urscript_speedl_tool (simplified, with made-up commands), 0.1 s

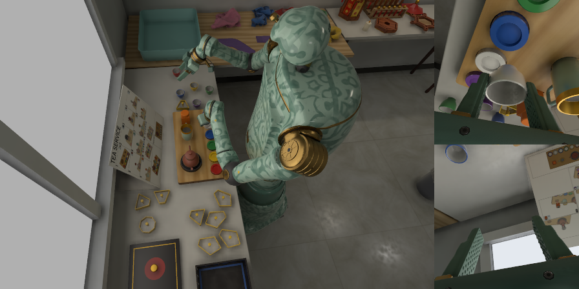R -141 824 912, -64 77 2, -3 0 -100, 66. L -11 989 741, -17 92 36, -90 0 -44, 46. Base. Camera 1095, 4 85 53, 100 -4 0

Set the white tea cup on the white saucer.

right: speedl(in_tool([0.000, 0.000, 0.000, 0.00, 0.00, 0.00]), a=5)
right: rq_move(103)
left: speedl(in_tool([-0.055, -0.076, 0.107, 0.09, 0.00, 0.18]), a=5)
left: rq_move(170)
set_base([0.000, 0.000, 0.00])
